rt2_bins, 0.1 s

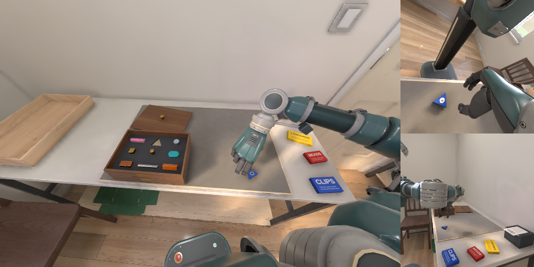R 307 -231 88, 1 1 -100, -63 77 0, 42, tips 15 18 124, 24 75 126, 6 75 125, -10 41 66, -21 39 60. Base. Head -14 49. Camera 128 -24 515, 64 -16 -76, -25 -97 0

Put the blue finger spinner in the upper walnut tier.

0 125 122 127 128 127 132 145 128 128 128 128 128 128 128 128 128 128 128 128 128 128 128 128 128 128 128 128
